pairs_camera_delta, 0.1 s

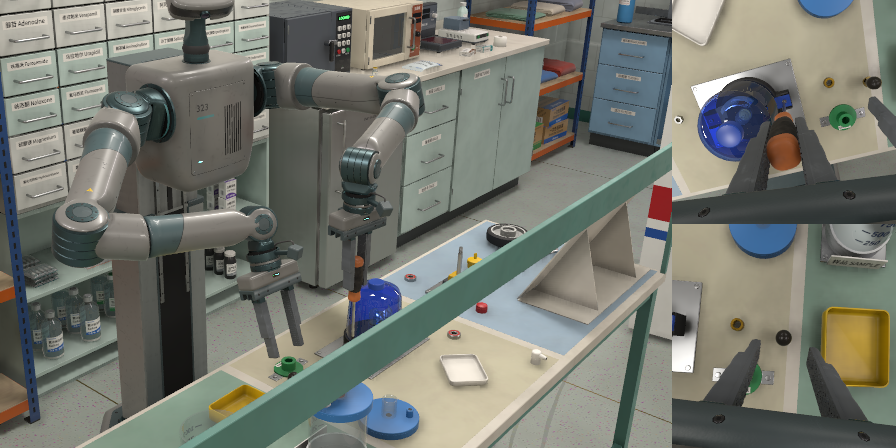R -103 248 1791, 22 96 15, -68 26 -69, 58. L 40 122 1872, -3 92 38, -71 25 -66, 29. Base. Camera 1020, 3 -92 -38

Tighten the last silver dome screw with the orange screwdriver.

R: position x=+0 y=+0 z=+0 | L: position x=-1 y=+0 z=-2 rotation rx=+1.3 ry=-37.0 rz=-15.3 grip=-10 | base forward=+0 left=+0 turn_left=+0.0
